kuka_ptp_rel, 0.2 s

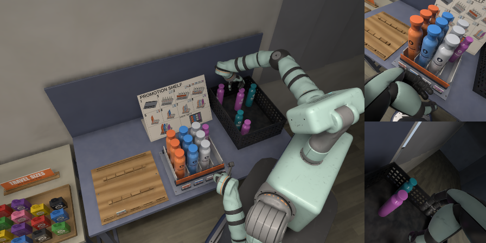R joints 85 58 -116 67 -118 104 -65, 472 -462 267, 0 1 -100, -57 -82 -1, 43, tips 13 12 104, 20 67 105, 5 67 106. L joints -11 11 -36 139 48 -108 118, 234 13 238, -17 -78 -61, -80 -26 55, 13, tips 13 -27 104, 20 -52 106, 6 -52 105. Torso joints 441. Base. Camera 48 576 1348, 38 -49 -79, -80 -60 -1

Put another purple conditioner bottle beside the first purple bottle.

R: PTP_REL {A1 -2.02, A2 2.55, A3 -0.63, A4 -4.75, A5 0.30, A6 -4.00, A7 -6.19}
R: GRIP(42.7)
L: GRIP(12.4)
